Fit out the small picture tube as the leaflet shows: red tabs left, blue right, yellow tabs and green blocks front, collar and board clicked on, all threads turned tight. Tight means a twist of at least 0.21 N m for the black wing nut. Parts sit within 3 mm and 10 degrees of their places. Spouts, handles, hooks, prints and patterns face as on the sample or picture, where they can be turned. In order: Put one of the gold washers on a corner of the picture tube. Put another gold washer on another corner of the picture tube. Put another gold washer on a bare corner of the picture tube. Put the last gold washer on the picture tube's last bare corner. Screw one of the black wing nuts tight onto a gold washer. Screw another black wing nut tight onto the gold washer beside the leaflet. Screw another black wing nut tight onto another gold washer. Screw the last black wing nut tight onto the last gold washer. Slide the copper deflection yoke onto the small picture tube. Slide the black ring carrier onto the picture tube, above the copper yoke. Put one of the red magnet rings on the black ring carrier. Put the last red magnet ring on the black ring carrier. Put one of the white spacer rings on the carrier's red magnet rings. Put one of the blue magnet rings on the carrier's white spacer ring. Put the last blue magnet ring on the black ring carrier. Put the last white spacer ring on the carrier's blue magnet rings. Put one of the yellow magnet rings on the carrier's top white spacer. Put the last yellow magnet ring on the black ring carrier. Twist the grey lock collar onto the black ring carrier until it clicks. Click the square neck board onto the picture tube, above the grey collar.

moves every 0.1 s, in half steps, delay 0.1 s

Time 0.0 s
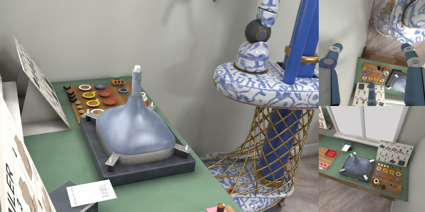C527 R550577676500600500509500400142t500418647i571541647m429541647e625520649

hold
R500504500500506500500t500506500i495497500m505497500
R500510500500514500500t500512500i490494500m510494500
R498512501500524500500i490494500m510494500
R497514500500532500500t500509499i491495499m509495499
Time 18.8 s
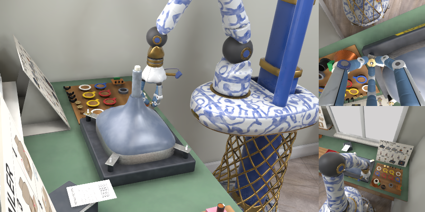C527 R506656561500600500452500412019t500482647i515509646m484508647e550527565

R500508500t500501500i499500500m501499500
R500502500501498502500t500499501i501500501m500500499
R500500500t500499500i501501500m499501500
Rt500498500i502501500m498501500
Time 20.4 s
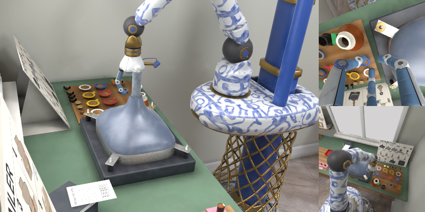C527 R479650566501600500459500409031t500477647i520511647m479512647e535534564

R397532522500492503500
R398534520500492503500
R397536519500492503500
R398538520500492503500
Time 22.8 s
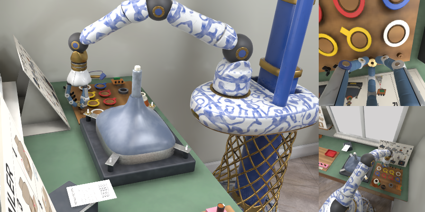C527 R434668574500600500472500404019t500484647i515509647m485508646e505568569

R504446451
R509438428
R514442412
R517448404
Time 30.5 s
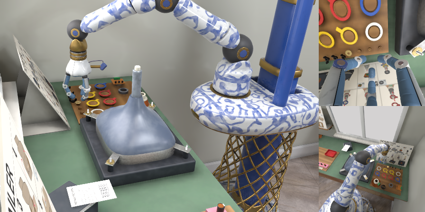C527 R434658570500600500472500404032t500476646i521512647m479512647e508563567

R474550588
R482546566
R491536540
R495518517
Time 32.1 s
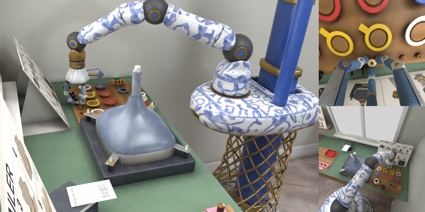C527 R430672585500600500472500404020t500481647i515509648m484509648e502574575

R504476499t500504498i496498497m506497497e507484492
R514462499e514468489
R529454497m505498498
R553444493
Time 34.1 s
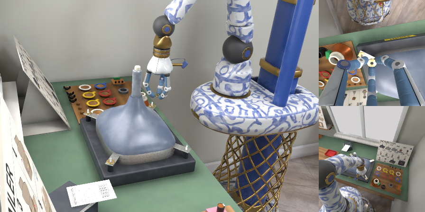C527 R514644550499600500471500404019t500482646i515508647m485508646e565522569

R573498413
R567500408
R559504404
R549506396
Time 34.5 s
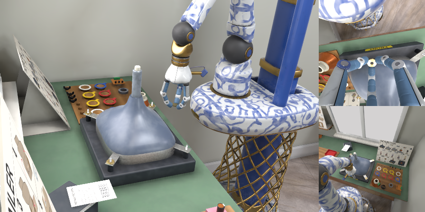C527 R529644531499600501471500404019t500482646i515508647m485508646e569521567

R540508393
R529512389
R519514390
R506518390m506498498
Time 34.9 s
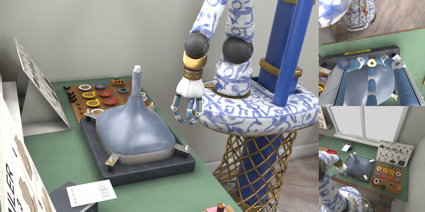C527 R535646509499600501471501404019t500482646i515508647m485508646e565525554

R497522397
R494524423
R493522449e488522456
R493512475e496512475
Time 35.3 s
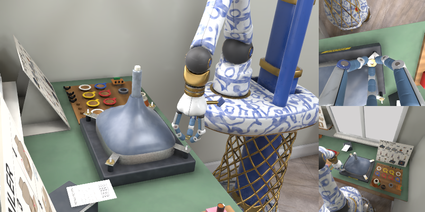C527 R534651492500600501471501404019t500482646i515508647m485508647e560531542

hold
hold
hold
R501508502
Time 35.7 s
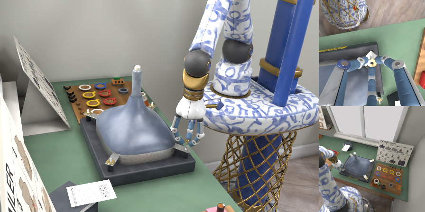C527 R534651491500600500471500404019t500482646i515508647m485508647e560531541

R500514503
R500516503
R501514502
R503508500
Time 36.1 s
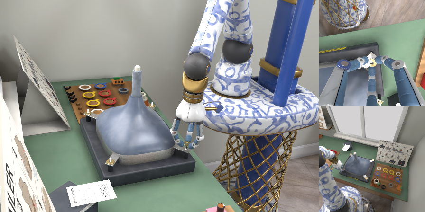C527 R534654491500600500471500404019t500482646i515508647m485508647e559532539

R503504500
R501502502
R500502503
R497500503
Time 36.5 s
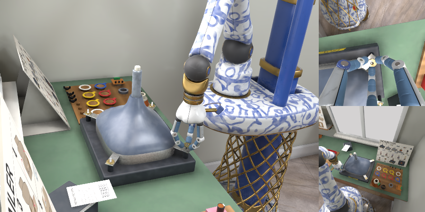C527 R534655491500600500471500404019t500482646i515508647m485508647e559532539

R496500501
R497500497
R502502496
R502502499t500503499i494498498m503498499
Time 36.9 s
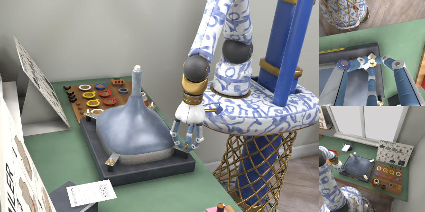C527 R534655491500600500471500404019t500482646i515508647m486508647e559533539

R501502502
hold
Ri494497497m504498498
hold
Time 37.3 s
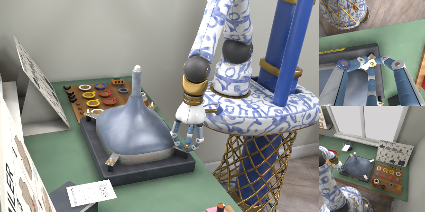C527 R534656491500600500471500404019t500482646i515509647m485508647e559533538

hold
R498506501
R498510501t500502499i496497498m504499498
R500508500500498500500t500501500i499499500m501500500
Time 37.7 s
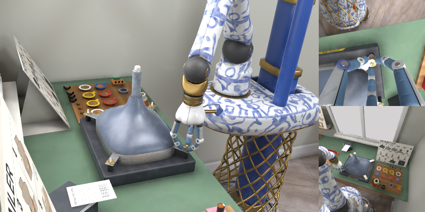C527 R534657491500600500471500404019t500482647i515509646m484508647e558533538

Rt500499500i501500500m499500500
Rt500499500i501501500m499501500
Rt500498500i501501500m498501500
Rt500497500i502502500m497502500
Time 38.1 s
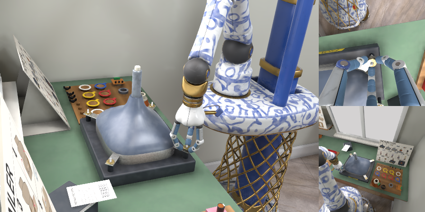C527 R534657491500600500472500404022t500480647i516510647m483509647e558533538

R500496500t500495500i504503500m494504500
R500480500t500497500i504502500m496503500
R499464506t500504500i498498500m504499500
R499450521500508500500t500504499i495497498m506497498
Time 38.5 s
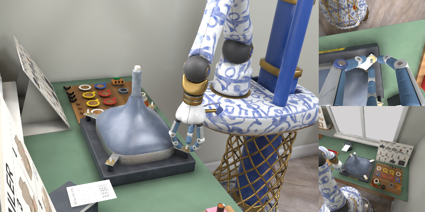C527 R534653492500600500472500404030t500477647i519512647m479511647e559531540

R497446538500518500500t500505498i493495497m508496497
R496452555500530500500t500503500i498499500m502499500
R492464566502536499500t500503499i498498499m503499499
R488474574502538499500t500500501i501501502m499501502
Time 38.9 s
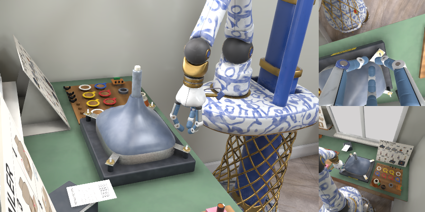C527 R533644502500600499454499411018t500483646i514508646m485509646e565525552

R486480578502538499500t500501500i498499500m502499500
R482486579502538499500t500503499i496498498m504497498
R478492577503538500500t500500501i501500500m499500500
R475496577501538502500t500499501i502501501
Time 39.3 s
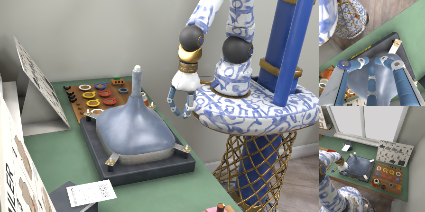C527 R529641519500600500431500428013t500485646i512507645m488507645e568522562

R473498578501538502500t500498501
R470500578502538499500
R467502573502538499500
R465504572501536502500
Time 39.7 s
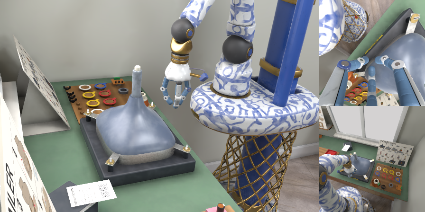C527 R523641536500600499413500450019t500483647i515508647m485509646e569521568

R463504571501536502500
R460506571503538500500
R456510569503538500500
R453510566501538502500
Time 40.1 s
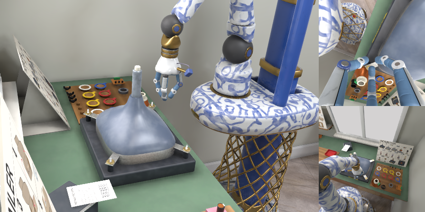C527 R515642550500600500403500476019t500483647i515508647m485509646e567521570

R452510565501538502500
R451512563501538502500
R448514560501536502500
R445514560500538500500
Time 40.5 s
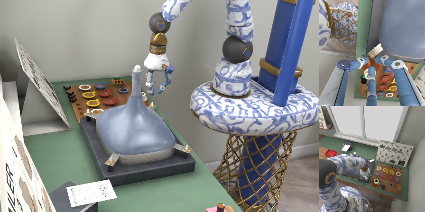C527 R504645564500600499400500504019t500483647i515508647m485509646e559523568

R443514556500538500500
R440514553501538502500
R439516552501538502500
R439516549501536502500e442528485
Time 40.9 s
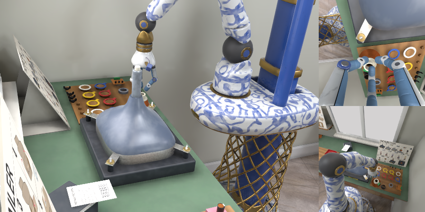C527 R492648575500600499405500532019t500483647i515508647m485509646e547527567

R437516546501536502500e442532485
R434518543501538502500e441536494
R433518541501538502500
R432518537501538502500
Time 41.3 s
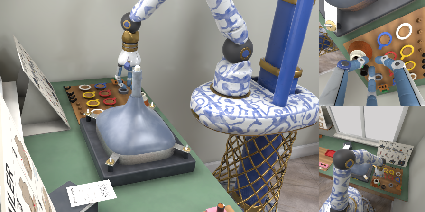C527 R478651585501600500418500557019t500483647i515508647m485509646e534535565

R431518532501538502500
R430518534500538503500
R428520532498536501500
R429520527500536500500
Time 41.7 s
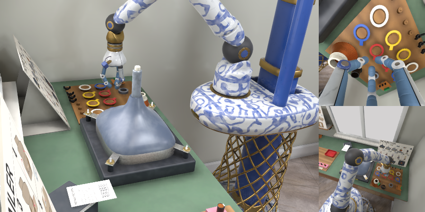C527 R463655592501600500437501577019t500483647i515508647m485509646e521545565

R425520522501538502500
R425520519500538503500
R425520519500538503500
R424522518500538503500
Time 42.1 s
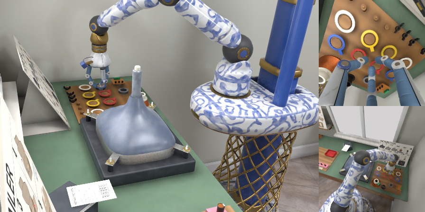C527 R446660597501600500461501592019t500483647i515508647m485509646e510559567

R426522513501536502500
R425522509501536502500
R427524508500536503500
R440526502500532503500
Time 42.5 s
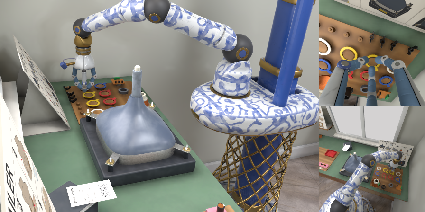C527 R430664599501600500488500599019t500483647i515508647m485509646e501576572

R459522500500524503500
R479512499500514503500
R492504499
hold
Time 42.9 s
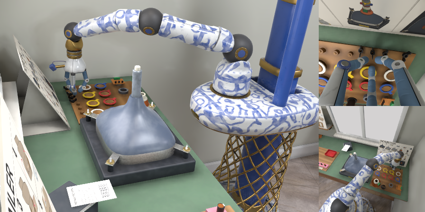C527 R424668599500600500500500600019t500483647i515508647m485509646e499584575

hold
R500514503500500500500
R500528503t500503500i498499500m502499500
R500526503t500505500i496498500m504498500
R500514500t500505500
